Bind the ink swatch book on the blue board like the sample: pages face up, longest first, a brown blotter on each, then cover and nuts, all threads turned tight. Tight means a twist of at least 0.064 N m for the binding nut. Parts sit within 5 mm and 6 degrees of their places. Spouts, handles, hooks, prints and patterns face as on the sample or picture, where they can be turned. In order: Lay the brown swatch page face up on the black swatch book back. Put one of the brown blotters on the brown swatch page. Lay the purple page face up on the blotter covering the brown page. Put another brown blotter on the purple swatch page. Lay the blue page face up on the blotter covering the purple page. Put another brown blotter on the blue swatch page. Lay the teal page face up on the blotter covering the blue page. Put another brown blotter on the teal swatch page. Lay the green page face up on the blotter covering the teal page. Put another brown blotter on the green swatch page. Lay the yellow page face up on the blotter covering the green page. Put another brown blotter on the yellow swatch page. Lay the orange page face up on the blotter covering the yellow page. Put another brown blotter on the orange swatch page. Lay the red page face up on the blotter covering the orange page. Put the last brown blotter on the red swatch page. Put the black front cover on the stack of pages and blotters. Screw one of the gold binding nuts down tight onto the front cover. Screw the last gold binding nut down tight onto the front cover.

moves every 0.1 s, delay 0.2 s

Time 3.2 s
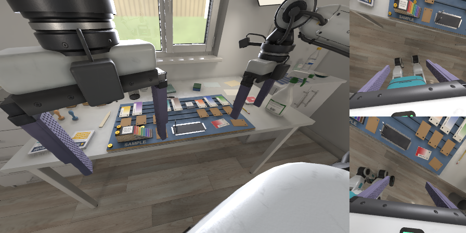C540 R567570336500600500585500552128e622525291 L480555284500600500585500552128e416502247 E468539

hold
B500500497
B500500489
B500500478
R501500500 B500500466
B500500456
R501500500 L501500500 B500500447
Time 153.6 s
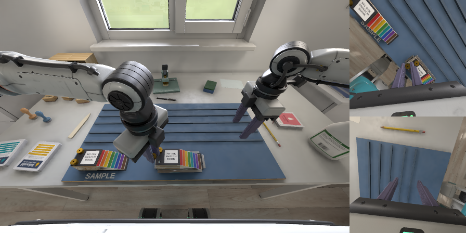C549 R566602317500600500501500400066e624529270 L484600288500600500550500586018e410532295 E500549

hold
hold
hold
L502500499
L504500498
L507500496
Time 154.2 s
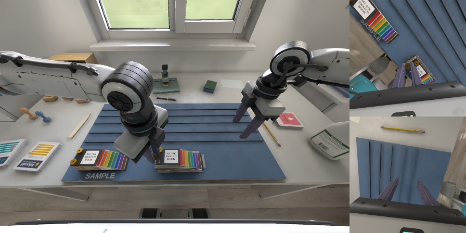C549 R566601317500600500501500400066e624529270 L485600288500600500550500587018e410531295 E500549

L509500495
L507501496
L503503499
L501505500
L500506500
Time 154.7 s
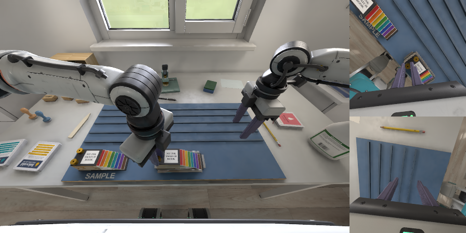C549 R566601317500600500501500400066e624529270 L488601286500600500550500587018e414531297 E500549

L500505499
L500504500
L500503500
hold
hold
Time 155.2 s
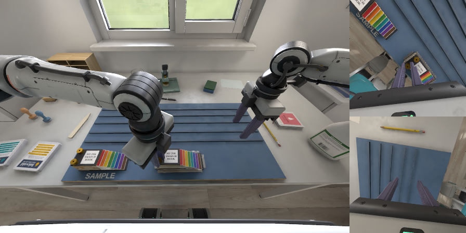C549 R566601317500600500501500400066e624529270 L488603286500600500550500587017e414533297 E500549

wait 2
L499501501500512501500
L499501501500525501500
L499501500500538500500
L499501500500549500500
L499501500500554500500
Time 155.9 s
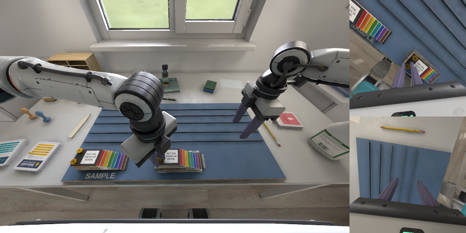C549 R566601317500600500501500400066e624529270 L488603286500600500570500572017e414533298 E500549

L500501500501554501500e501500501
L500501501501554500500
L499501501500555500500
L499501500500555500500
L499501500501554500500
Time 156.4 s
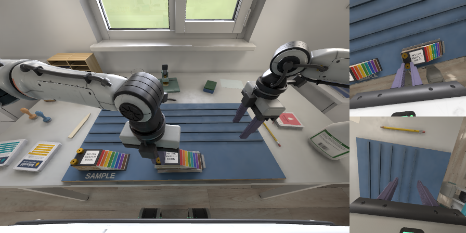C549 R566601317500600500501500400066e624529270 L488603286500600500598500479017e414535298 E500549

L499501500501554501500
L499501500500554501500
L499501501500554501500e501500500
L499501501501554500500
L499501501501554500500
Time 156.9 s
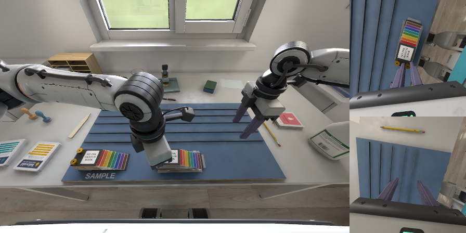C549 R566601317500600500501500400066e624529270 L489603286500600500532500405017e414538298 E500549

L499501501501555500500
L499501501501555501500
L499501501501554501500e501501501
L499501501501554500500
L499501501500554500500
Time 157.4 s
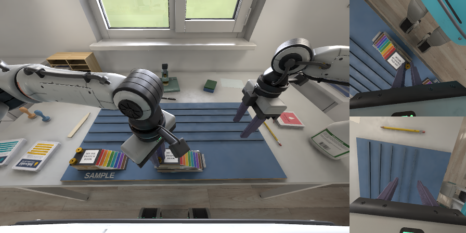C549 R566600317500600500501500400066e624529270 L488602286500600500435500424017e414539298 E500549

L499501501500554500500
L499501501501554500500
L499501501501555500500
L499501501501555500500e501500501
L499501501501554500500
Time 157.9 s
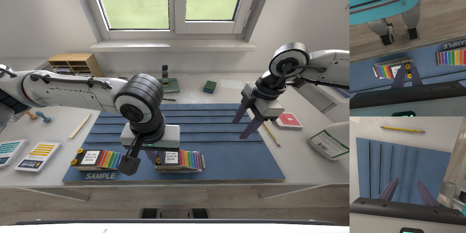C549 R566602317500600500501500400066e624529270 L488604286500600500401500517017e414542298 E500549

L499501501501554500500
L499501501500554500500
L499501501500552501510
L499501501501543500507
L499501501501531500500
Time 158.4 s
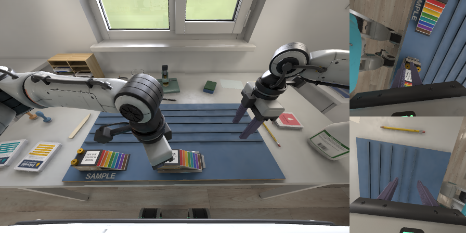C549 R566602317500600500501500400066e624529270 L488604286500600500464501593017e414543298 E500549

L500501501500516500500
L501500500500505500500
hold
hold
hold
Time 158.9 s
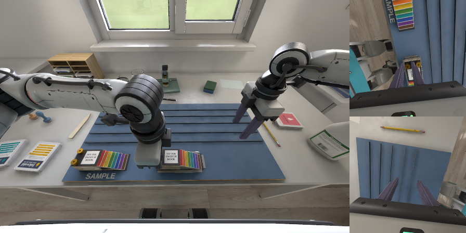C549 R566602317500600500501500400066e624529270 L488604286500600500502500600024e414543298 E500549

hold
L500500500500488500500
L500500500500475500500e500496501
L500500500500461500500
L500499500499450500500
L500499500499445500500
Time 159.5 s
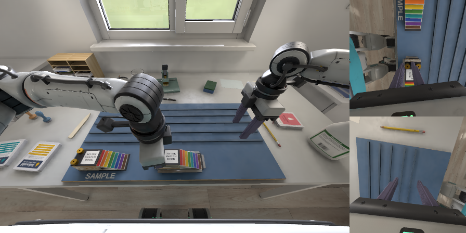C549 R566601317500600500501500400066e624529270 L488604286500600500476500597024e414542298 E500549

L500499500500444500500
L500499500500445500500e500495500
L500499500500445500500
L500500500500444500500
L500501500500444500500e500497500
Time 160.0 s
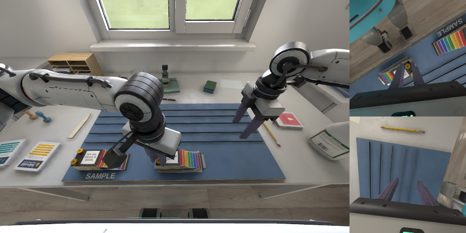C549 R566602317500600500501500400066e624529270 L488604286500600500404500529024e414542298 E500549

L500500500500444500500
L500500500500444500500
L500500500500445500500e499497500
L500500500500445500500
L500500500499444500500
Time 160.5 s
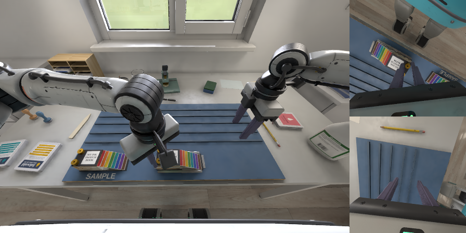C549 R566602317500600500501500400066e624529270 L488604286500600500428500430024e414540298 E500549

L500500500499444500500e500495500
Re500502500 L500500500500444500500
L500500500500445500500
L500500499500445500500e499496500
L500499500500444500500
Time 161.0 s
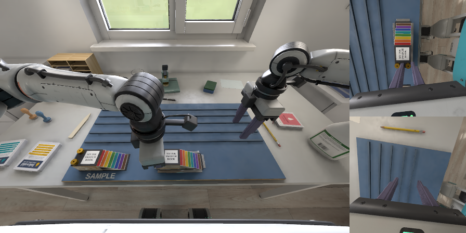C549 R566601317500600500501500400066e624528270 L488603286500600500525500403024e414537298 E500549

L500500500500444500500
L500501500500444499500e499496499
L500500500500444499500
L500500500499444500500
L500500500499445500500
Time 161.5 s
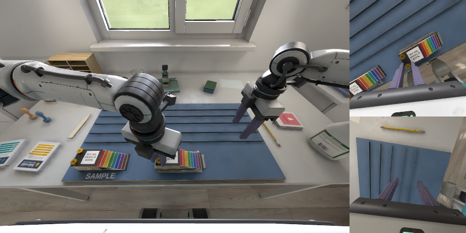C549 R566602317500600500501500400066e624529270 L488604286500600501597500474024e414535298 E500549

L500500500500447500489e500492499
L500500500500456500500
L500500500500468500500
L500500500500483500500
hold
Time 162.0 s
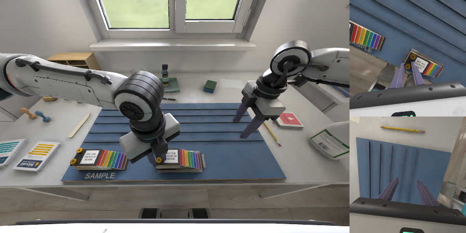C549 R566601317500600500501500400066e624529270 L488603286500600500578500562024e414532297 E500549

hold
L500500500500500500494
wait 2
L500500500500512500500
L500500500500526500500
L500501500500539500500
L500501500500550500500
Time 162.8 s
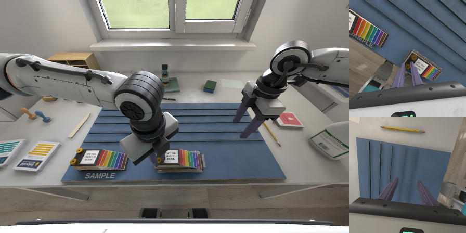C549 R566601317500600500501500400066e624529270 L488603286500600500577500564018e415532297 E500549

L500501500500555500500
L500501500500555500500
L499501500500555500500e499503500
L499501500500556500500
L499501500500556500500
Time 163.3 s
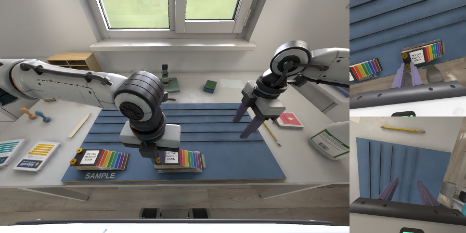C549 R566601317500600500501500400066e624529270 L489603286500600500598500479018e414535298 E500549

L499501500500556501500
L499501500501555501500
L499501500501555500500e500499499
L499501500500556500500
L498501501500556501500
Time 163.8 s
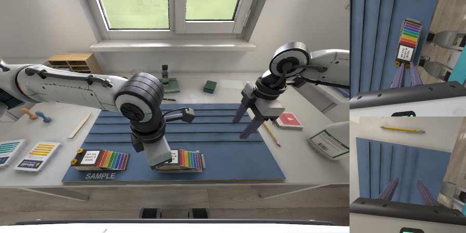C549 R566602317500600500501500400066e624529270 L489604286500600500530500405018e414538298 E500549

L498501501501556501500
L499501501501556500500
L499501500500555500500e500500500
L499501500500555500500
L499501500501556500500
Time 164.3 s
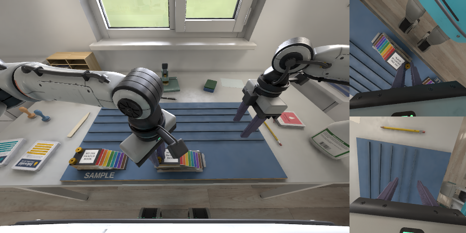C549 R566600317500600500501500400066e624528270 L488602286500600500431500428017e414538298 E500549

L499501500501556500500
L500501500500556500500
L499501500500556501500
L499501500500555500500e500501500
L499501500500555500500
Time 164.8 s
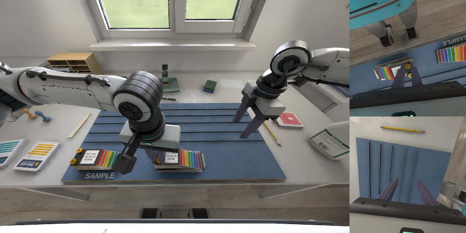C549 R566601317500600500501500400066e624529270 L488603286500600500403500524017e414540298 E500549

L499501500501556500500
L499501501500554500510
L499501501500544501507
L499501501501532501500
L499501501500517500500
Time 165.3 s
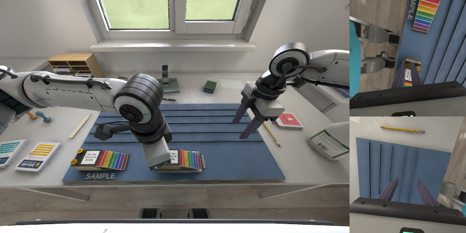C549 R566602317500600500501500400066e624529270 L488604286500600500472500596017e414542298 E500549

L500501500500505500500
hold
hold
hold
hold
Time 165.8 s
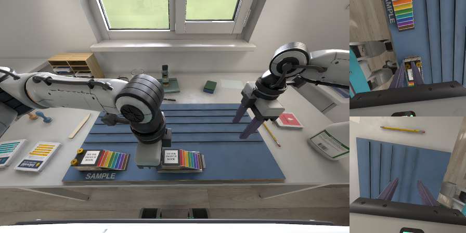C549 R566602317500600500501500400066e624529270 L488604286500600500502500600024e415543298 E500549

L500500500500488500500
Re499500500 L500499500500475500500e499496500
L500499500500461500500
L500499500499450500500
L500499500500445499500
L500500500500444500500
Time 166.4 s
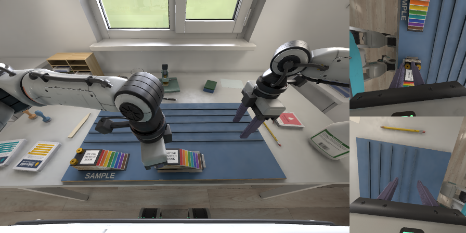C549 R566601317500600500501500400066e624528270 L488603286500600500467500594024e415541298 E500549

L500500500500444500500e500495500
L500500500500445500500
L500500500500445500500
L500500500500444500500
L500500500500444500500
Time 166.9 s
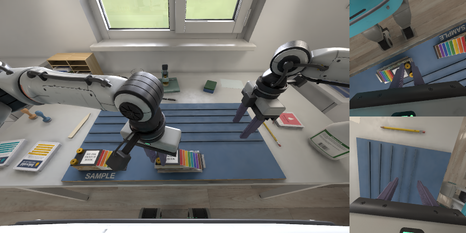C549 R566601317500600500501500400066e624528270 L488603286500600500402500519024e414540298 E500549

L500500500500444500500e499496500
L500500500500444500500
L500500500500445500500
L500500500499445500500e499494499
L500500500499444499500
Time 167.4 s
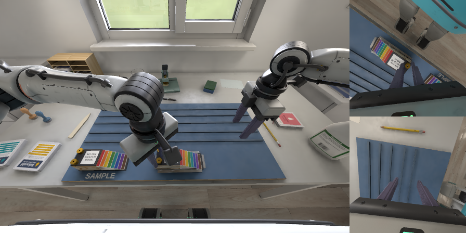C549 R566602317500600500501500400066e624528270 L488603286500600500436500423024e414539298 E500549

L500499500500444500500
L500499500500444500500
L500501500500444500500
L500501500500445500500
L500500500500445500500
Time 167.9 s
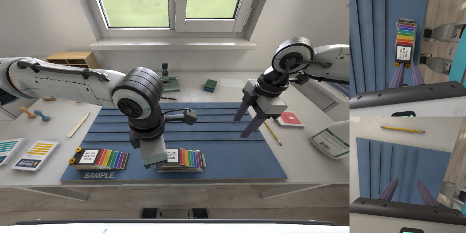C549 R566600317500600500501500400066e624528270 L488601286500600500535500406024e414535298 E500549

L500500500499444500500
L500500500499444500500
L500500500500444500500
L500500500500445500500e499494500
L500500500500447500489
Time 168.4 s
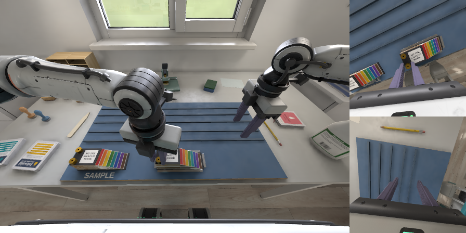C549 R566600317500600500501500400066e624528270 L488602286500600500599500485024e414533298 E500549

L500500500500456500500
L500500499500468499500
L500500500500483499500
L500500500500495500500
hold
